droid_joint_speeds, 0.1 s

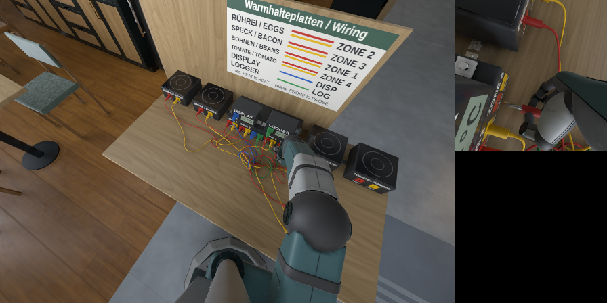R joints -92 60 73 36 127, 20 675 829, -50 50 -71, 65 -33 -69, 2, tips 17 34 107, 20 57 109, 7 45 62. Torso joints 646. Base. Head 108 62. Camera -80 235 1579, -15 45 -88, 95 31 0

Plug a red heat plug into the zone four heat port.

[0.01, 0.08, -0.17, 0.09, 0.02, 1.00, 0.000, 0.000, 0.000, 0.000, 0.000, 0.000, 0.000, 0.000, 0.000, 0.000, 0.000, 0.000, 0.00, 0.00, 0.00]
